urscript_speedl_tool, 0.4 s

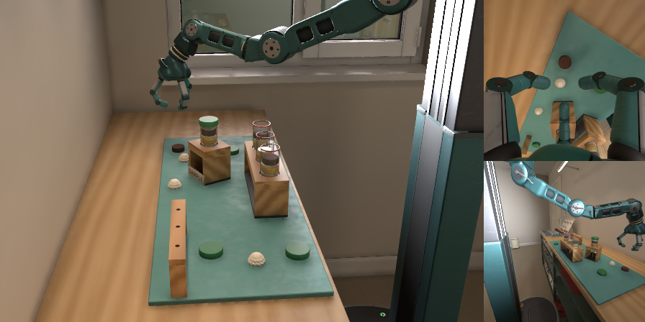R -201 544 1650, 0 100 0, 100 0 2, 49, tips 0 -33 137, 28 16 137, -28 16 137. Base. Camera 703, 0 40 92, 100 0 0

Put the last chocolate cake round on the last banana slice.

speedl(in_tool([0.000, 0.000, 0.082, 0.00, 0.00, 0.00]), a=5)
rq_move(170)
set_thumb([0.000, 0.000, 0.000])
set_index([0.000, 0.000, 0.000])
set_middle([0.000, 0.000, 0.000])
set_base([0.000, 0.000, 0.000])
